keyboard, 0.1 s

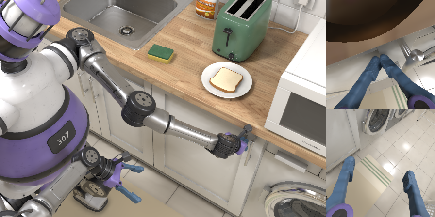R -80 1131 635, 74 67 -3, -4 0 -100, 100. L 319 1213 872, 52 65 56, 74 -1 -67, 0. Camera 1985, 0 76 65, 100 0 0

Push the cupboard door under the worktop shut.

-
